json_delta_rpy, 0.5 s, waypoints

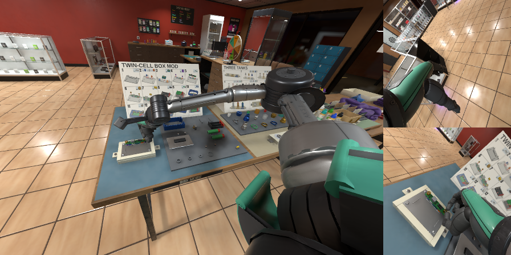R 535 -196 36, 6 1 -100, 100 -4 5, 0, tips 16 37 106, 19 55 108, 6 44 72, -10 41 65, -22 40 58. L 477 359 298, 0 0 -100, -85 -53 0, 96, tips 15 12 123, 21 -106 124, 4 -106 125, -13 -107 122, -28 -104 102. Base. Head -40 30. Camera 130 -59 400, 59 -56 -59, -64 -76 9

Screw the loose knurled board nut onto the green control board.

{"right": {"position": {"x": -0.9, "y": 1.6, "z": -0.7}, "rotation": {"roll": 0.0, "pitch": 0.0, "yaw": 0.1}, "grip": 0.04, "thumb": {"thumb_x": -4.4, "thumb_y": -3.1, "thumb_z": -0.9}, "index": {"index_x": 4.8, "index_y": 3.3, "index_z": -0.1}, "middle": {"middle_x": 0.0, "middle_y": 0.0, "middle_z": -0.8}, "ring": {"ring_x": 0.0, "ring_y": 0.0, "ring_z": -0.5}, "little": {"little_x": 0.2, "little_y": 0.0, "little_z": 0.1}}, "left": {"position": {"x": 0.1, "y": 0.8, "z": -0.3}}}
